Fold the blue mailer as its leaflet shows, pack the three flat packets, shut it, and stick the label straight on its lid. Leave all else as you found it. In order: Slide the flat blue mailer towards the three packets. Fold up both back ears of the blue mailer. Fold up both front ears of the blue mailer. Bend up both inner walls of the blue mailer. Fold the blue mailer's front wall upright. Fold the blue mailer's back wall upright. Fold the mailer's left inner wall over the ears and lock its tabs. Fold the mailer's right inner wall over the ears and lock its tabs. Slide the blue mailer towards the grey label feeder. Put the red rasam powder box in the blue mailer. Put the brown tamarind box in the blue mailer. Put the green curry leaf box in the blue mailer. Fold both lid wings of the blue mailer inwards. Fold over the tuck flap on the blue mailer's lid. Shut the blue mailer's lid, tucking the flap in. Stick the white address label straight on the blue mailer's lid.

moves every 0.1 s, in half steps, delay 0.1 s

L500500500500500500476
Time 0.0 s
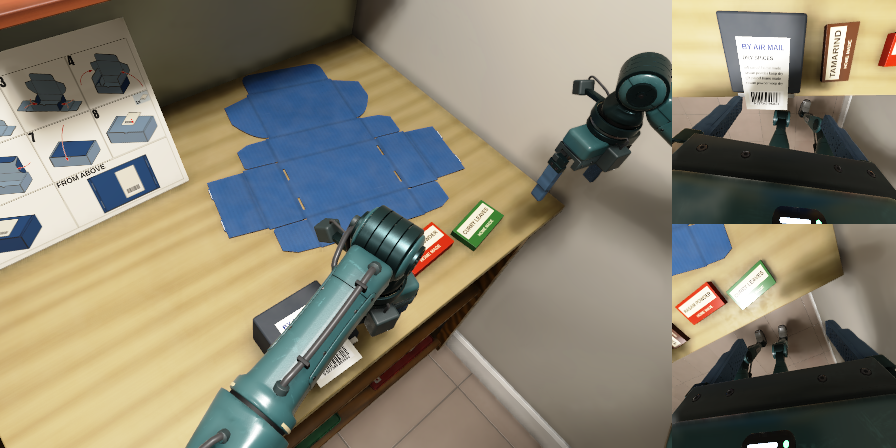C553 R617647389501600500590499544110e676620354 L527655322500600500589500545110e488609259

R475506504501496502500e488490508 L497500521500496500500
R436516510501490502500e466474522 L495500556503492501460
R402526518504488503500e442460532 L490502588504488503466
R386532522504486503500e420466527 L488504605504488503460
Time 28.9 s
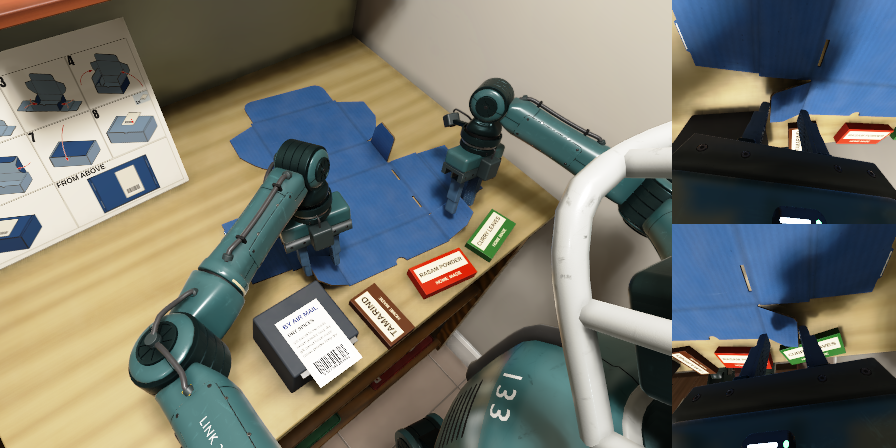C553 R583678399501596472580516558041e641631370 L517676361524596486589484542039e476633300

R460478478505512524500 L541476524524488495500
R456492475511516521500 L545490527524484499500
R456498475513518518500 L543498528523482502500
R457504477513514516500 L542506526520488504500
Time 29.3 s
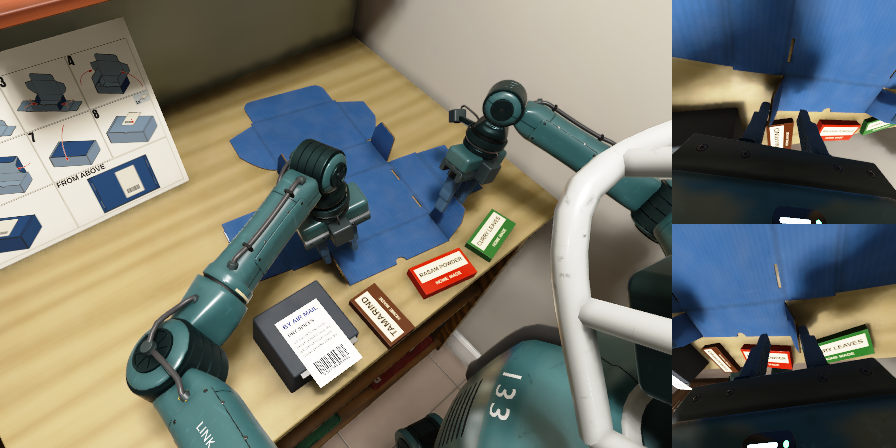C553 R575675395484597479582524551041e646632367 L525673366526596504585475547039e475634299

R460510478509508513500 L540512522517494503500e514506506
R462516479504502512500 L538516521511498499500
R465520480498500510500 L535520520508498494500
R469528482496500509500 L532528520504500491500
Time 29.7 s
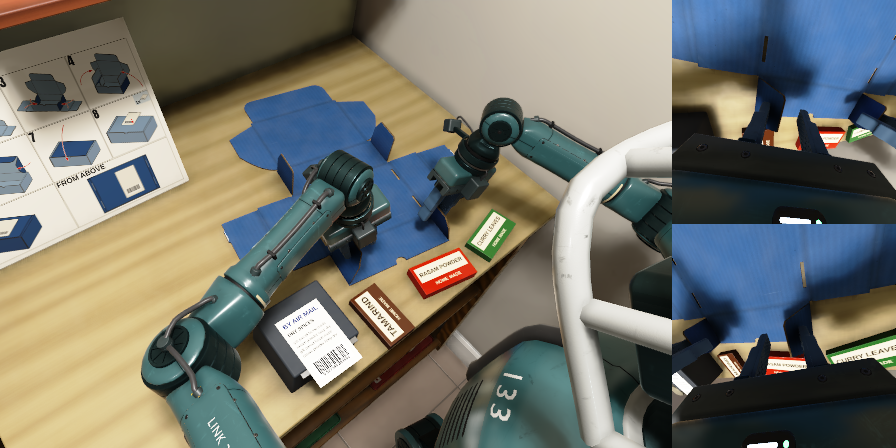C553 R567677390475596485582529549040e647635365 L533675371525596515583471549039e479636300

R472532485495500507500 L526532516504500491500
R478534487496500506500 L520532512
R485528492 L513528509
R491518496 L509518504
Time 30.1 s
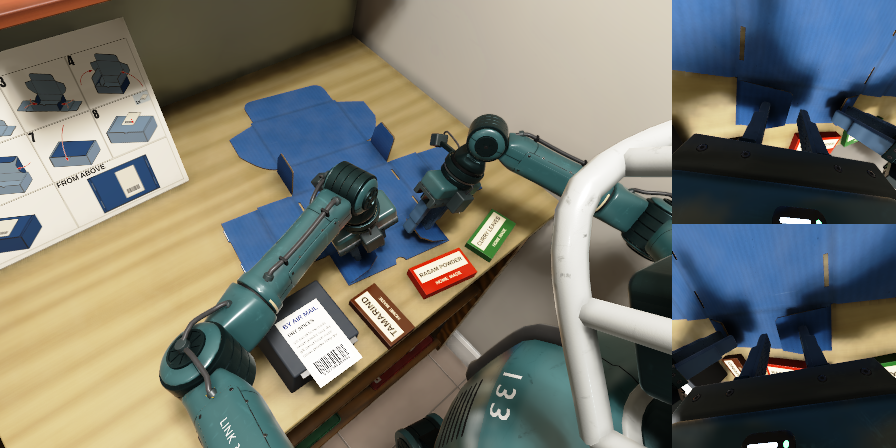C553 R562683387470594483581534548041e645639364 L538681374529594517581466548039e483639301

L505508502
hold
R500502500
hold
R500504500 L501502502
L501504502
R500500500 L500500500
R509482504501500497500 L491480496499500503500
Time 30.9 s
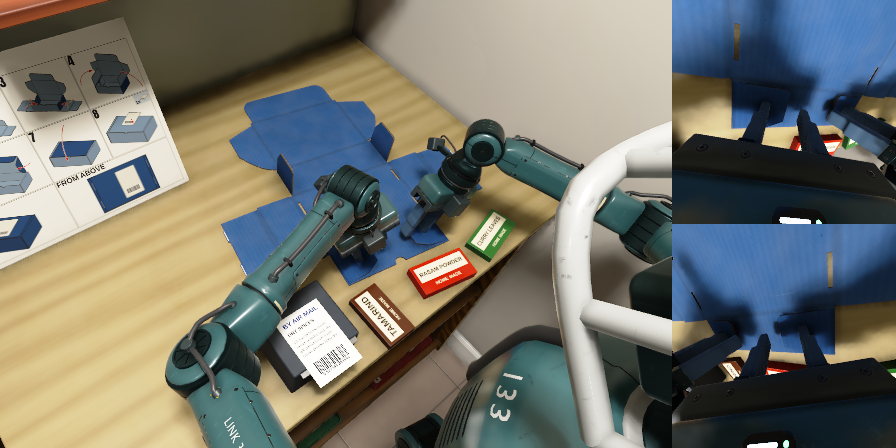C553 R561685387470594483581534548040e645640364 L539683374529594517581466548039e484640301

R519460511503500492500 L481460489496500506500
R532452520509500487500 L466454481493500513500
R543458528512500483500 L454458476490500516500
R549454536509498487500 L444454477491502513500
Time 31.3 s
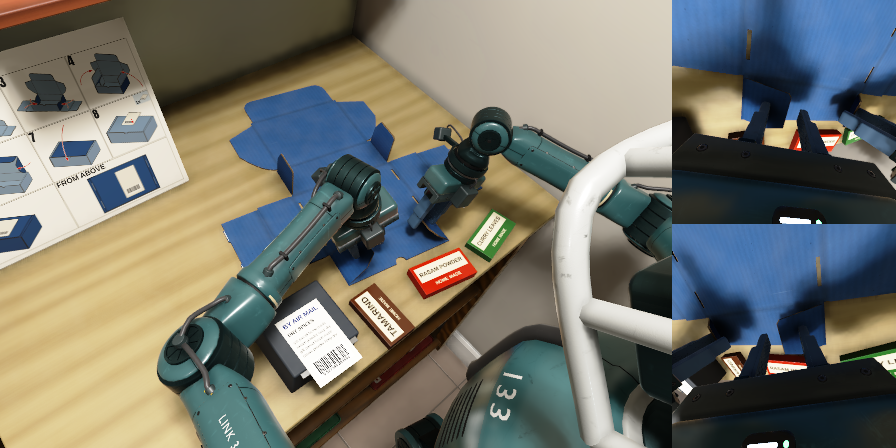C553 R564678389475596485583529549040e645636365 L536676372525596515583471549039e482637302

R548448545504496491500 L436446483496504509500
R541458571502494495500 L418458501496506506500
R531478596502494495500 L400480519496506504500e467466492
R526502610503494496500 L392504530496504504500e470470490
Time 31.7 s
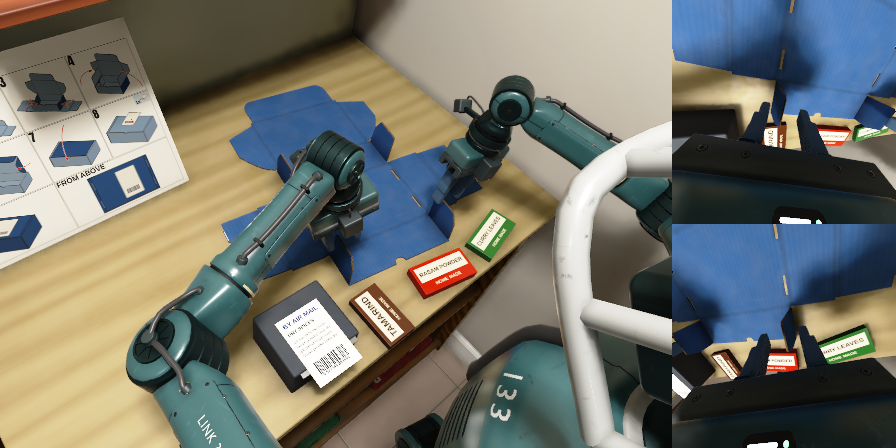C553 R574669399483598490583520552040e647630368 L522667369517598510586480547039e475631300

R528520609504494496500 L388520527498504505500
R544540596504494496500 L394538508498506505500
R553552583504494496500 L402550491498506505500
R554556567504494496500 L415554482498506505500
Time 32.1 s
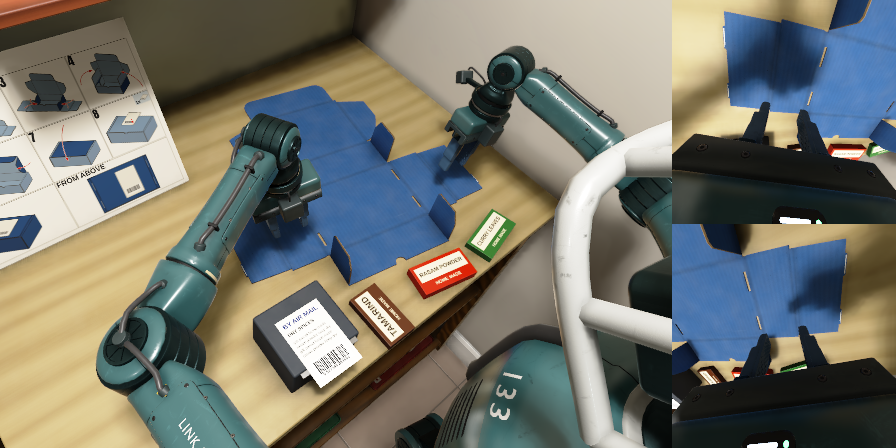C553 R581672421486599490581517556040e640628372 L500670373515599508588483545039e469627298

R548554554504494496500 L429552484498506505500
R532552537504496496500 L452550489498506505500
R520550521504496496500 L471550492498504505500
R507542510504494494500 L491540496498504505500
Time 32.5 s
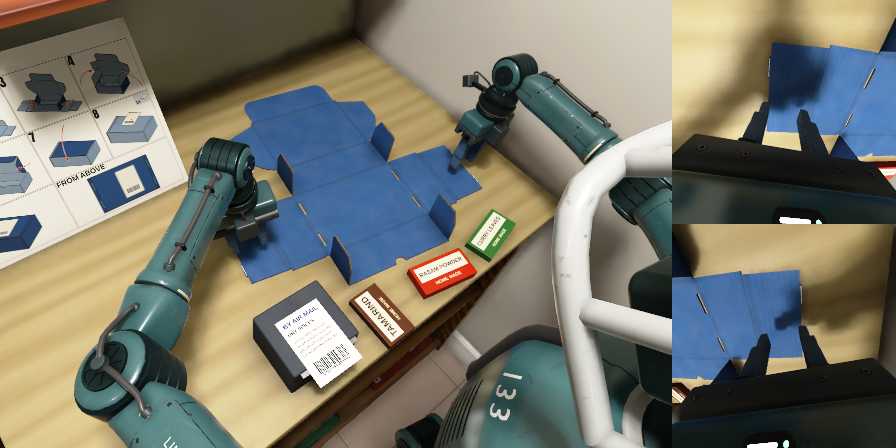C553 R591683432489599492580514559040e636628373 L485681370512599506590487541039e466630293

R502530504504494494500 L499528498498506505500
R498516501 L501514502
hold
hold
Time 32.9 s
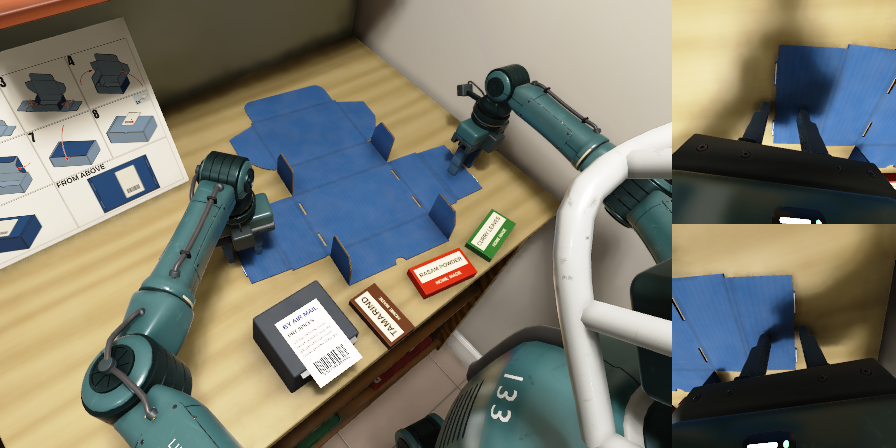C553 R592688433493600494578510562040e634630372 L483686370509600504592490538039e467631293

R495506498 L502504508
R491502496501502502500 L505502515500502500500
R488502495 L508502516
R491502496 L507500510
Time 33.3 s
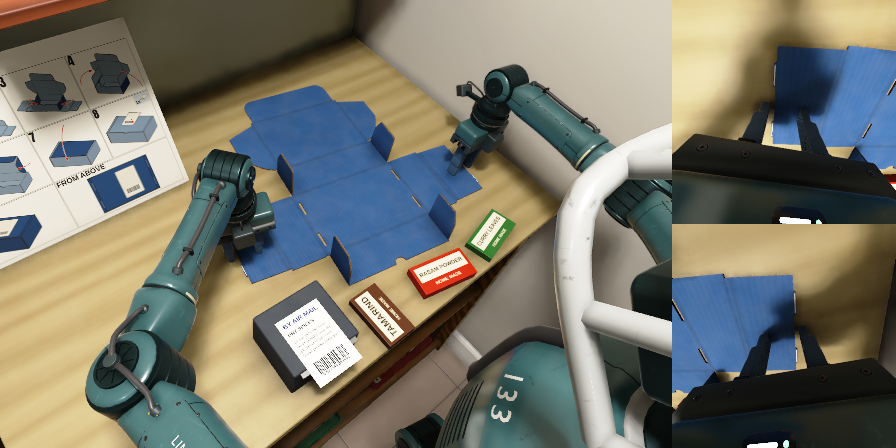C553 R591688433493600495578509562041e634630372 L484686371508600503592491538039e468631294

R494498496505500506500 L504498504510500502500
R495494498513502512500 L504494503518498504500
R496492497516502514500 L505492502521498505500
R496490497516502514500 L505490502521498505500
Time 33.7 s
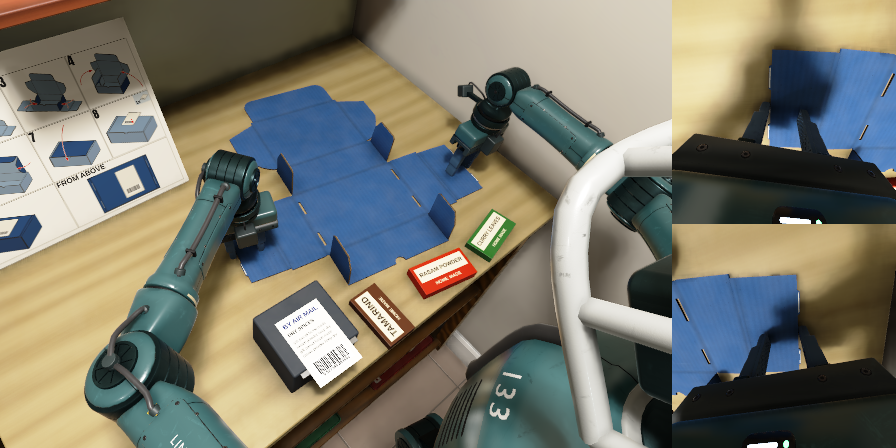C553 R590688433490599499579509561041e638631371 L484686372506599509592491538039e467632293

R495490498517506516500 L506490504521496507500
R493490499517510516500 L506490504521490507500
R493490499513516513500 L507488505519484506500
R493488499509522509500 L506488508513478504500e495498494
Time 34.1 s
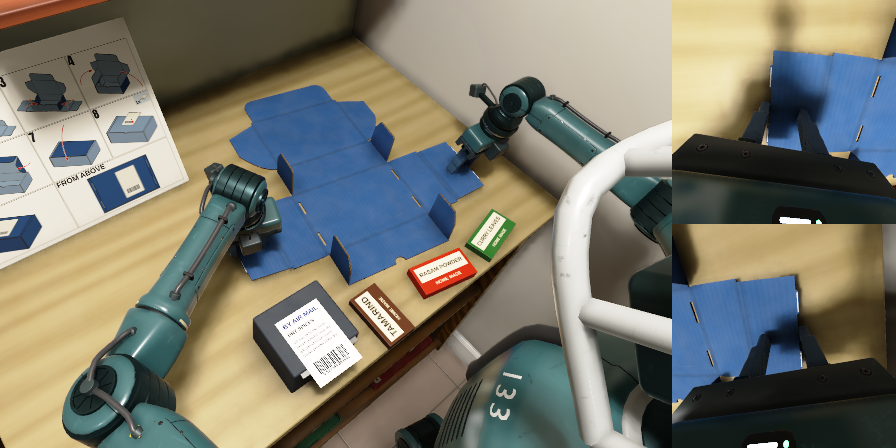C553 R590686433480597512580509559041e647632367 L484684372499597523591491540039e463634287

R492486502505524506500 L505486509507476501500
R492484502502524504500 L504482507504476498500
R490478498496518504500 L507476505504482494500
R486470494491512509496 L511470508504488489497
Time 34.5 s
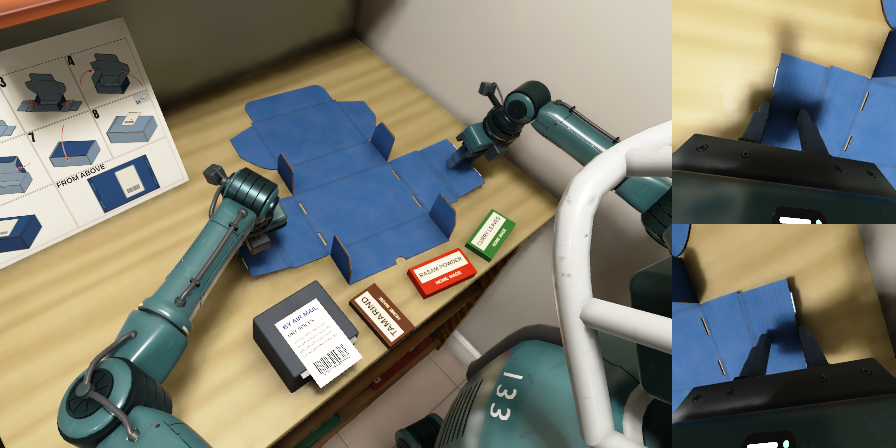C553 R589684433480596520588509546041e650632365 L484682373493596528584491554039e463633287

R481464489486502512500 L519464511502498481500
R474466484481494512494 L527464513500504478494
R469472482479490504500 L532470515495508480500
R468482480481488494494 L533480517487512487494
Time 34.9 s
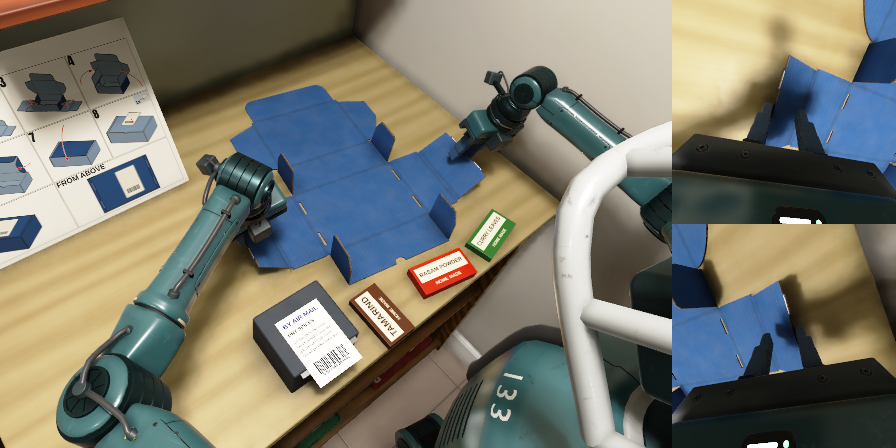C553 R587677432475596513589518542032e648630367 L486675374501596528580482557031e463632288

R467496479482484487500 L536494518479516490500
R470510480481482485494 L533506517477518494494
R480510488485488483500 L521508510478512496500
R493506495490494485494 L508504503481506498494
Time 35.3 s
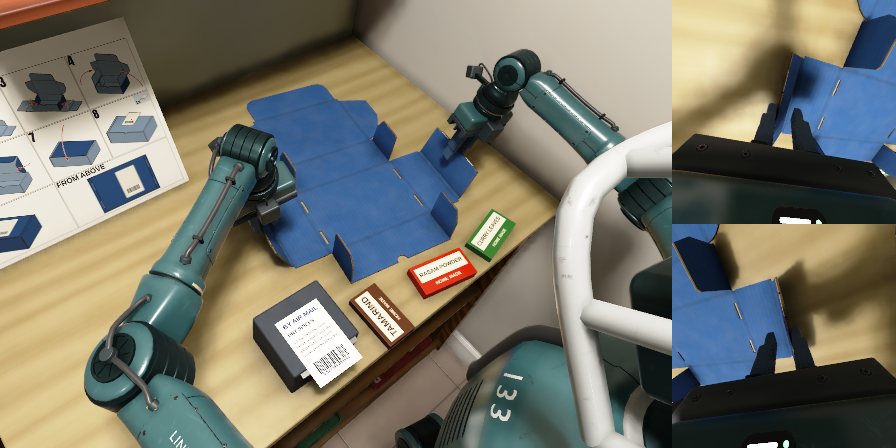C553 R582675429482598499586516548021e639629371 L492673377510598515585484551020e469628297

R499502498495498491500
R500502500496500497495 L503502501497500499495
hold
R497502499500500500497 L503502501500500500497
